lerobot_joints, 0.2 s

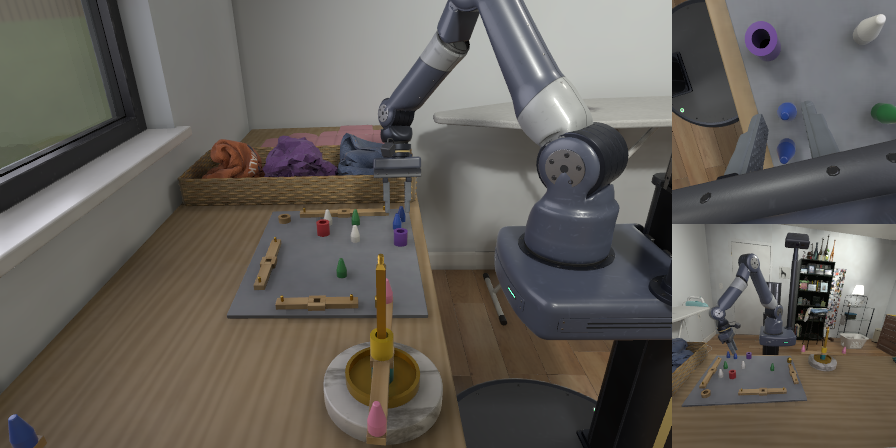R joints 47 43 94 16 59 33, 357 -243 63, 0 34 -94, 100 1 0, 36. Torso joints 479. Camera 422 775 524, 8 -89 -44, -100 -6 -5
{"j1.pos": 47.0, "j2.pos": 43.3, "j3.pos": 93.7, "j4.pos": 15.7, "j5.pos": 58.7, "j6.pos": 32.6, "grip.pos": 32, "t1.pos": 478.5}

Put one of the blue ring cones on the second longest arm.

{"j1.pos": 46.7, "j2.pos": 46.0, "j3.pos": 94.3, "j4.pos": 16.4, "j5.pos": 55.4, "j6.pos": 31.7, "grip.pos": 32, "t1.pos": 478.5}
